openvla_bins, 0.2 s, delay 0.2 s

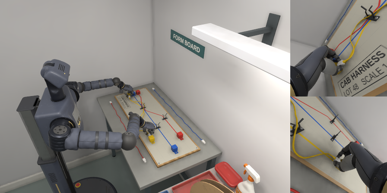R 29 274 1572, 8 86 51, 87 -31 39, 3, tips 19 35 124, 16 60 125, 6 45 63, -10 43 56, -22 42 51. L -146 -5 1995, -3 68 74, -96 19 -21, 3, tips 15 -34 124, 17 -59 125, 7 -45 63, -10 -43 56, -22 -42 51. Base. Camera 1148, -4 -82 -57

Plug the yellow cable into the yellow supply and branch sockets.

128 129 128 117 136 123 0 127 128 129 128 128 128 128 128 128 128 128 128 128 128 128 128 128 130 142 122 129 0 128 128 128 128 128 128 128 128 128 128 128 128 128 128 128 128 128 128
